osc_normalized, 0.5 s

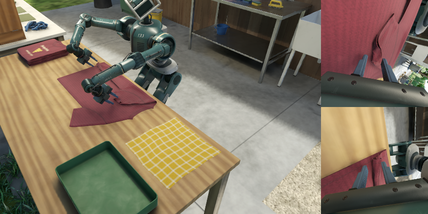R 375 -215 44, -65 -1 -76, -76 0 65, 37. L 499 285 46, -66 0 -75, -75 -1 66, 37. Base. Camera 1027 1373 926, -50 -60 -62, -77 63 0

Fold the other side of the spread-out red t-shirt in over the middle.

[0.316, 0.001, 0.142, 0.009, -0.359, -0.001, 0.18, 0.234, -0.001, 0.136, 0.010, -0.361, -0.010, 0.17, 0.000, 0.000, 0.000]
